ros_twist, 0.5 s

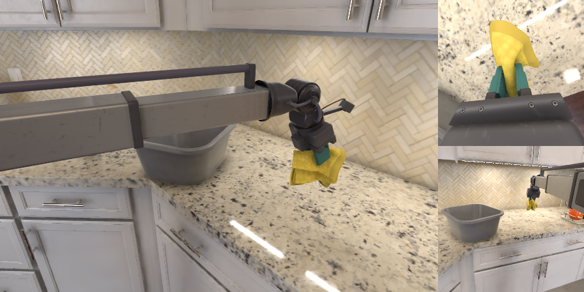R 937 -284 1098, 43 -14 -89, -31 -95 0, 19. Camera 323 -572 1413, 62 66 -42, 73 -68 0

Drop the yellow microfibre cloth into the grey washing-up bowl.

twist: {linear: {x: 0.001, y: 0.000, z: 0.070}, angular: {x: 0.01, y: 0.03, z: 0.00}}
gripper: {position: 0.010}
